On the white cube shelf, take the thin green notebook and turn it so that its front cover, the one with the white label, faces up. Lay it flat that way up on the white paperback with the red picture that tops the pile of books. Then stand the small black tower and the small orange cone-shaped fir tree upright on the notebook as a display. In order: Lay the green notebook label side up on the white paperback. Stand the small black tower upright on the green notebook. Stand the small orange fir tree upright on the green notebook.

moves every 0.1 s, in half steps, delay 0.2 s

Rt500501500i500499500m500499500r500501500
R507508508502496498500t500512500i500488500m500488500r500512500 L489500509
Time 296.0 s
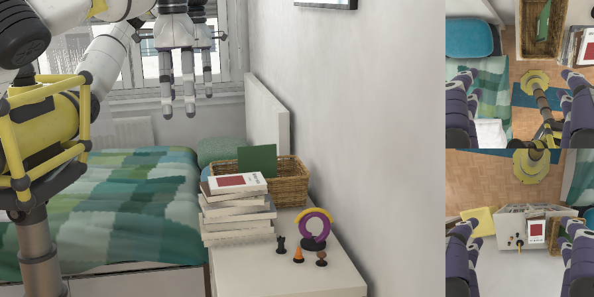C518 R468573582500600500493500600202t529383735i529616735m471616735r471384735e398514490 L475586707500600500507500400202t529617735i529383734m471383734r471617734e399519796

R517520523506488494500 L473500522
R528534540508480493500t500510500i500489500m500489500r500511500 L456500537
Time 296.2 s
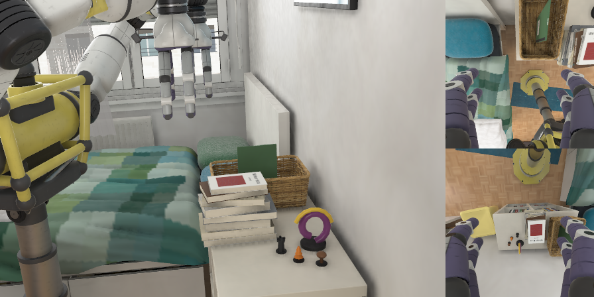C518 R469573582500600501492499600201t529387735i529613735m471613735r471387735e398514490 L474586707500600500507500400202t529617735i529383734m471383734r471617734e399519796

R537542552513474489500t500506499i500497499m500497499r500503499 L445500547
R542550559515470487500t500505500i500496500m500496500r500504500 L449500543
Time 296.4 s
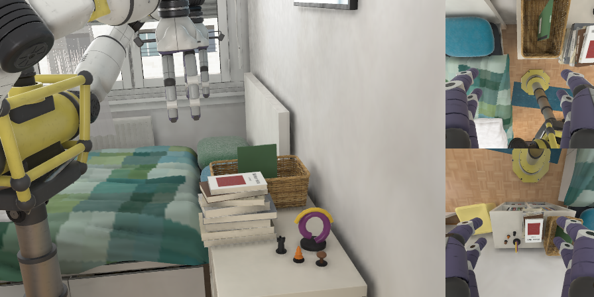C518 R472576586503600504485496599183t529395735i529604735m471604735r471396735e401517490 L470586711500600500507500400202t529617735i529383734m471383734r471617734e396523800

R542550559517468487500t500504500i500496500m500496500r500504500 L464500530
R543548557517470487500t500503502i500486502m500486502r500514502 L481500515
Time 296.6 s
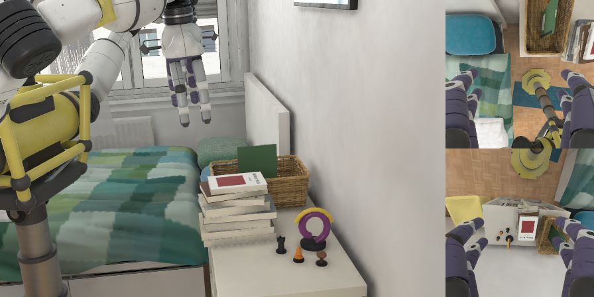C518 R476582593506599509473493596178t529399734i529602735m471602735r471398735e405521490 L464586716501600499507499400202t529617735i529383734m471383734r471617734e391529806

R545550557517470485500t500501500i500498500m500498500r500502500
R542550559517470485500t500508501i500486502m500486502r500514502
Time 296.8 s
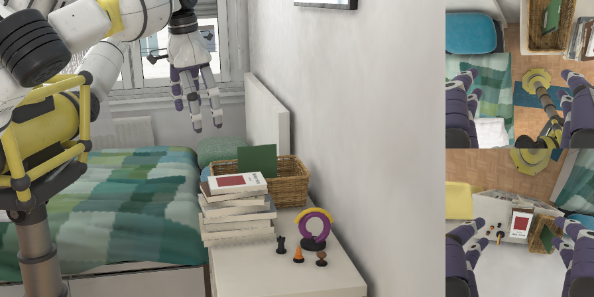C518 R481587600509598515462489592172t529401735i529598735m471598735r471402735e409526491 L461586718501600499507499400202t529617735i529383734m471383734r471617734e390532808

R543548557517470485500t500520502i500474502m500474502r500526502
R543548555519470485500t500498499i500505499m500505499r500495499
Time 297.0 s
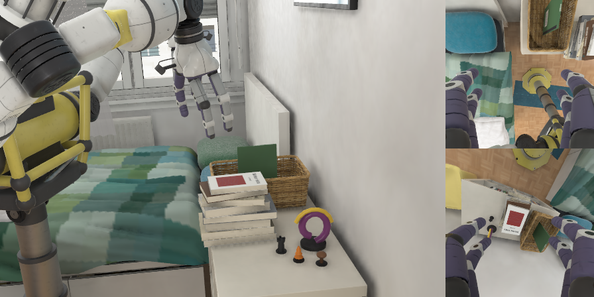C518 R486592606511597522451486586166t529403735i529594736m471594736r471406736e413531491 L461586718501600500507500400202t529617735i529383734m471383734r471617734e390531808

R543548555519470487500
R543548555519470485500
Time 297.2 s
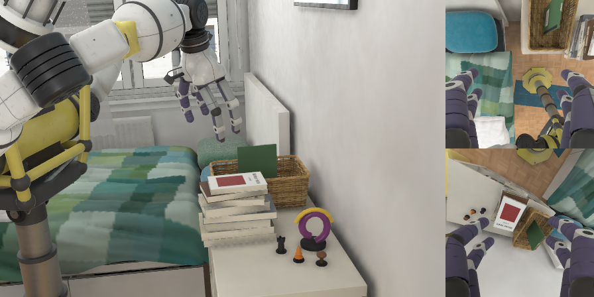C518 R490597613512595529440484579139t529414737i529579738m471579738r471421738e417538491 L461586718500600500507500400202t529617735i529383734m471383734r471617734e390531808

R545550557519470485500
R543550557517470485500
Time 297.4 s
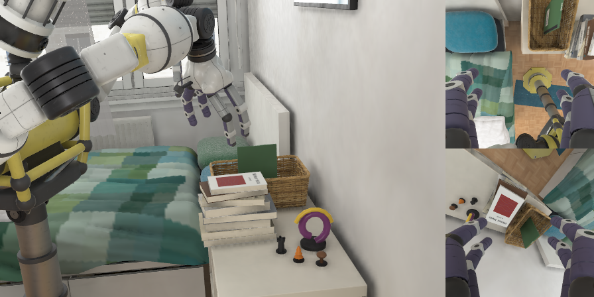C518 R495602619512593536431482570169t529402735i529597735m471597735r471403735e421545492 L461586718500600500507500400202t529617735i529383734m471383734r471617734e390530807

R543548557517470485500
R543548557517472485500
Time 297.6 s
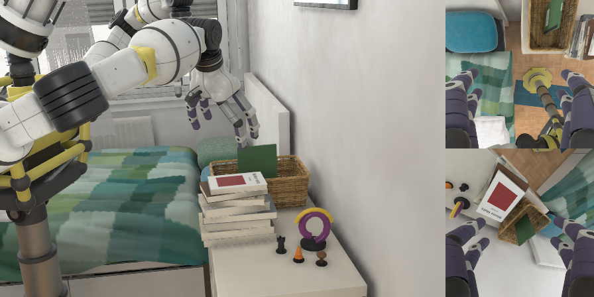C518 R499608626512590543422482560172t529401734i529598735m471598735r471402735e425552494 L461586718500600500507500400202t529617735i529383734m471383734r471617734e390530807

R545550557519472485500
R545548557519472485500
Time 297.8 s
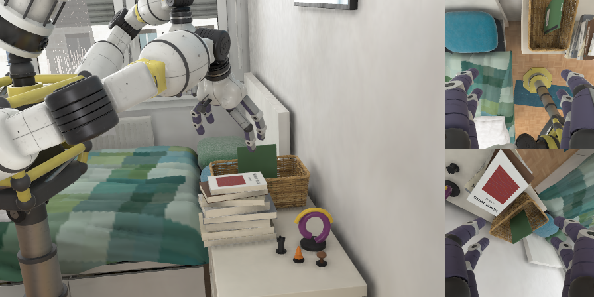C518 R504613632510587549414483549172t529401734i529599735m471599735r471401735e428560496 L461586718500600500507500400202t529617735i529383734m471383734r471617734e390530807

R545548555517472485500
R543548557517472485500
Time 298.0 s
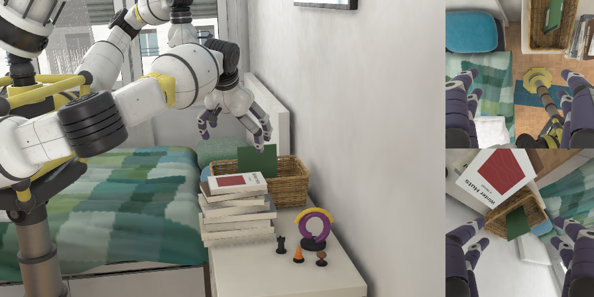C518 R508617639508583555409484537172t529401734i529599735m471599735r471401735e432569500 L461586718500600500507500400202t529617735i529383734m471383734r471617734e390530807

R543546557517472487500
R545548557517474487500
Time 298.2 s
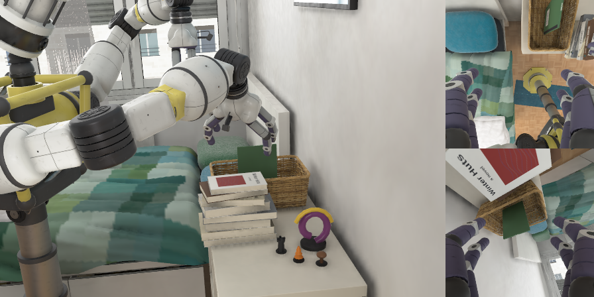C518 R513622645505579561404487525172t529401734i529599735m471599735r471401735e435577505 L461586718500600500507500400202t529617735i529383734m471383734r471617734e390530807

R545548557517474485500
R543546557517474485500
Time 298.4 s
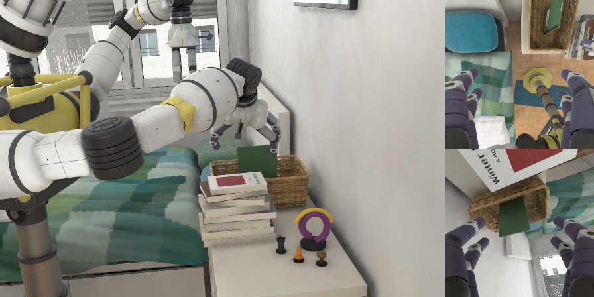C518 R517627652500575566401489513172t529401734i529599735m471599735r471401735e437585512 L461586718500600500507500400202t529617735i529383734m471383734r471617734e390530807

R541542555515476485500
R533534544511482489500
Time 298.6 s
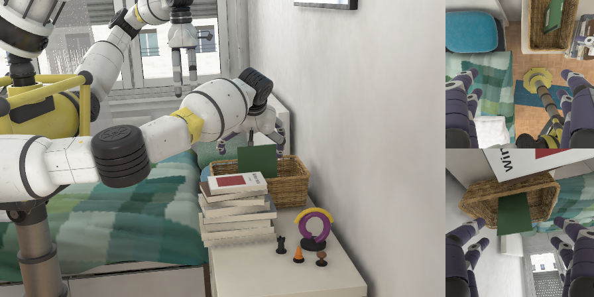C518 R521632658495571570400493500172t529401734i529599735m471599735r471401735e439593521 L461586718500600500507500400202t529617735i529383734m471383734r471617734e390530807

R524524532507490490500
R513512515504498494500
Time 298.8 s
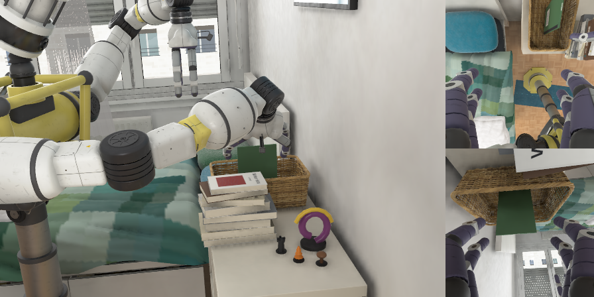C518 R525636663491568573400497491172t529401734i529599735m471599735r471401735e440597531 L461586718500600500507500400202t529617735i529383734m471383734r471617734e390530807

R506504504
hold
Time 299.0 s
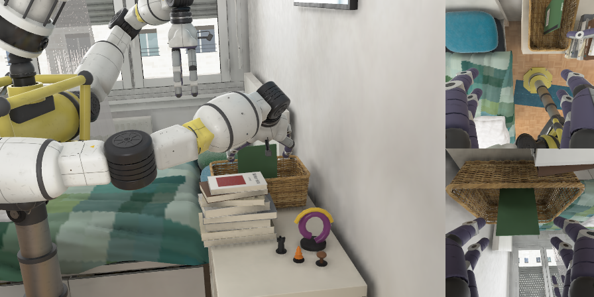C518 R526637665490567574401499488172t529401734i529599735m471599735r471401735e440598535 L461586718500600500507500400202t529617735i529383734m471383734r471617734e390530807

hold
R500502502
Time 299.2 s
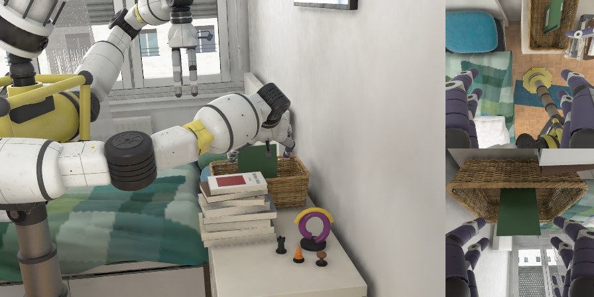C518 R526637665492567574401499489172t529401734i529599735m471599735r471401735e440598534 L461586718500600500507500400202t529617735i529383734m471383734r471617734e390531808

R501516512
R500532526
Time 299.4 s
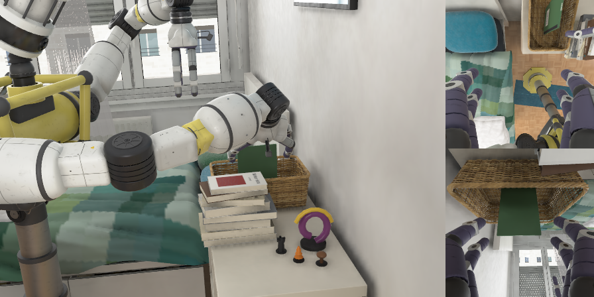C518 R526637665492567574401500490172t529401734i529599735m471599735r471401735e440598533 L461586718500600500507500400202t529617735i529383734m471383734r471617734e390531808

R498540532
R498540532500502498500
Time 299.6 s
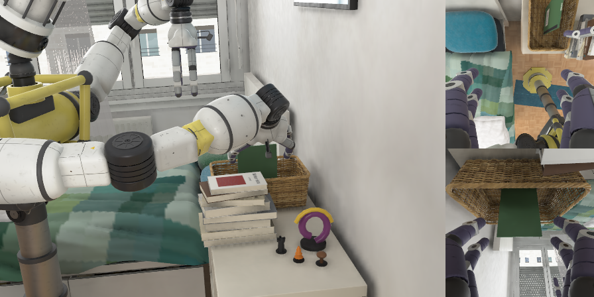C518 R527640668492567574401499490172t529401734i529599735m471599735r471401735e440600536 L461586718500600500507500400202t529617735i529383734m471383734r471617734e390530808

R498530524
R499520518t500509500i500495500m500495500r500505500
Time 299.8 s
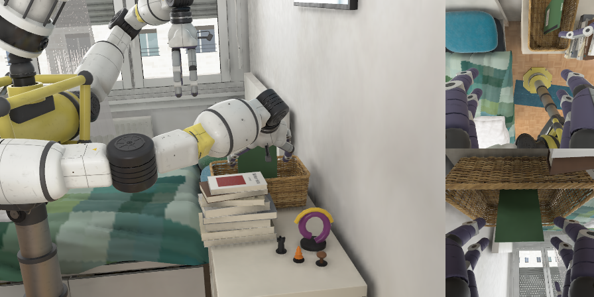C518 R526645672492567574401500490172t529401734i529599735m471599735r471401735e440602538 L461586718500600500507500400202t529617735i529383734m471383734r471617734e390530807

R499512510t500515500i500489500m500489500r500511500
R500508504i500489500m500489500r500511500
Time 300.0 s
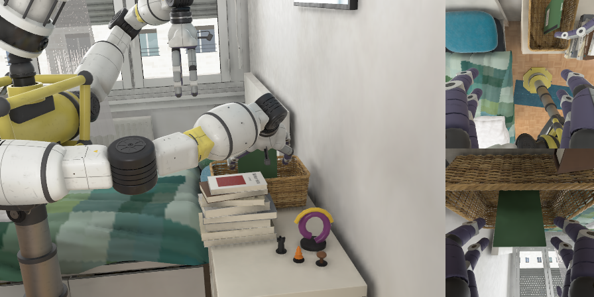C518 R526647673493567574400500490170t529403734i529598735m471598735r471402735e439603539 L461586718500600500507500400202t529617735i529383734m471383734r471617734e390530807

Rt500506500i500489500m500489500r500511500
R500502500t500502500i500490500m500490500r500510500
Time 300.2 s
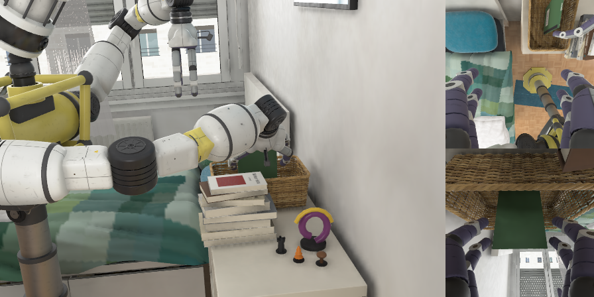C518 R526648674493567574400500490150t529414734i529590735m471590735r471410735e439604540 L461586718500600500507500400202t529617735i529383734m471383734r471617734e390531808

R500502502t500502500i500496500m500496500r500505500
R500502504t500504500i500496500m500501500r500499500
